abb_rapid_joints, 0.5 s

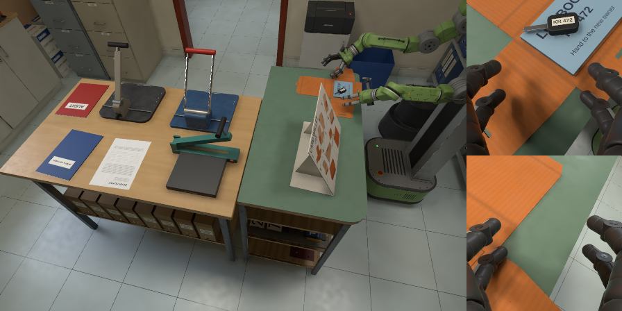R joints 0 -16 48 62 38 -56 61, 642 -124 37, 71 29 -64, 51 -84 18, 92, tips 18 -54 147, 18 54 147, -18 54 147, -18 -53 147. L joints 11 -32 50 80 63 -83 43, 515 133 36, 53 -49 -69, -77 -61 -16, 92, tips 18 54 147, 18 -54 147, -18 -54 147, -18 52 147. Torso joints 772. Base. Camera 828 1390 1075, 19 -58 -79, -97 -23 -6
T_ROB_R: MoveAbsJ [0.1,-15.8,47.6,62.5,38.3,-56.4,60.7], vmax, fine, tool0;
T_ROB_R: g_MoveTo 92.2;
T_ROB_R: Set_thumb [18.5,-54.2,146.7];
T_ROB_R: Set_index [18.4,54.0,146.7];
T_ROB_R: Set_middle [-18.4,53.6,146.9];
T_ROB_R: Set_ring [-18.4,-53.3,147.0];
T_ROB_L: MoveAbsJ [11.3,-32.0,49.7,79.7,62.7,-83.4,42.6], vmax, fine, tool0;
T_ROB_L: g_MoveTo 92.4;
T_ROB_L: Set_thumb [18.4,54.2,146.8];
T_ROB_L: Set_index [18.4,-54.2,146.6];
T_ROB_L: Set_middle [-18.4,-54.2,146.6];
T_ROB_L: Set_ring [-18.4,52.2,147.1];
Set_torso [771.6];
Set_base [0.0,0.0,0.0];

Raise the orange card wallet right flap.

T_ROB_R: MoveAbsJ [-0.1,-14.0,46.5,60.7,37.9,-55.8,60.2], vmax, fine, tool0;
T_ROB_R: g_MoveTo 92.5;
T_ROB_R: Set_thumb [18.5,-54.3,146.7];
T_ROB_R: Set_index [18.4,54.7,146.6];
T_ROB_R: Set_middle [-18.4,53.7,146.6];
T_ROB_R: Set_ring [-18.4,-59.1,146.7];
T_ROB_L: MoveAbsJ [10.5,-30.6,49.0,78.5,61.3,-82.3,42.4], vmax, fine, tool0;
T_ROB_L: g_MoveTo 92.6;
T_ROB_L: Set_thumb [18.4,54.6,146.7];
T_ROB_L: Set_index [18.4,-53.8,146.1];
T_ROB_L: Set_middle [-18.4,-53.8,146.1];
T_ROB_L: Set_ring [-18.4,60.4,146.0];
Set_base [-72.0,-3.2,0.4];
